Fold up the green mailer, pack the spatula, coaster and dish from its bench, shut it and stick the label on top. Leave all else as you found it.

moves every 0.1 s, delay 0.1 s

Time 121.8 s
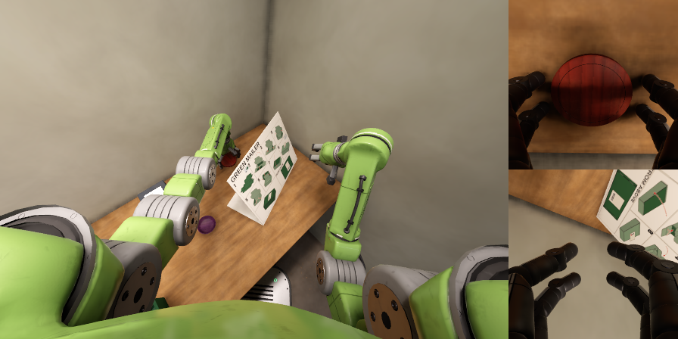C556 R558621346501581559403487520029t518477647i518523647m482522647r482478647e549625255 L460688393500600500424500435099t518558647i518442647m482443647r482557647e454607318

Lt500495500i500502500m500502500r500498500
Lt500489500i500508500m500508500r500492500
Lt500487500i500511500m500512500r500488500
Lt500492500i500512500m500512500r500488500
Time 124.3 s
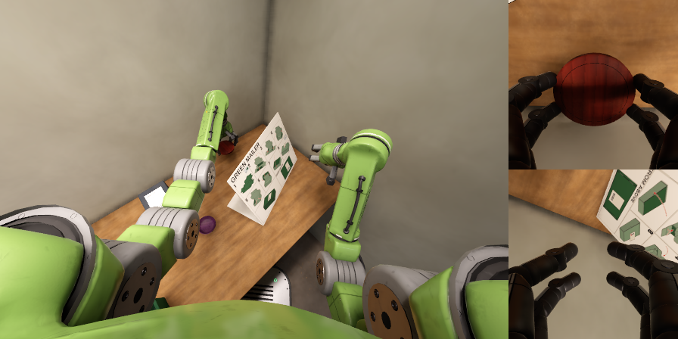C556 R558622346501581559403487520029t518477647i518523647m482522647r482478647e549626255 L460658393499600504422502437076t519547647i518456646m482456646r482546646e454606314

L500442497512510504500
L500443497512510505500
L501443498513510505500
L501444497513511504500
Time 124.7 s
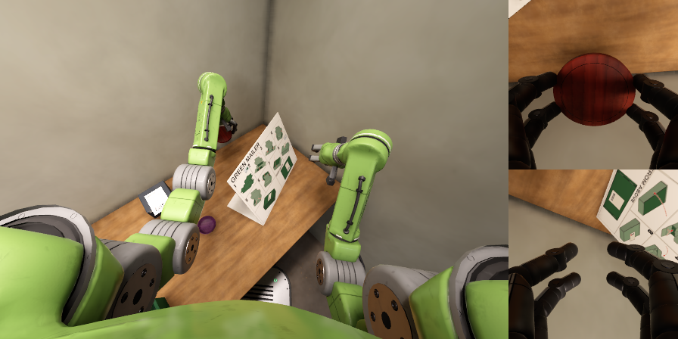C556 R558622346501581559403487520029t518477647i518523647m482522647r482478647e549626255 L460635393495597522414507449076t519547647i518456646m482456646r482546646e455605309

L502444493513511504500
L506450485513511505500
L511455476514511505500
L517466465513511504500
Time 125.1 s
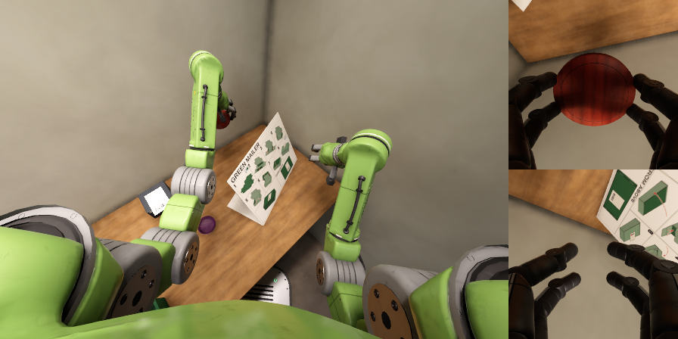C556 R558622346501581559403487520029t518477647i518523647m482522647r482478647e549626255 L461613390494591541407510464076t519547647i518456646m482456646r482546646e457603304

L520475457512510504500
R500499499 L523484451511509504500
Re500501501 L525490450510508503500e507517458
L525493450509508503500e505516457
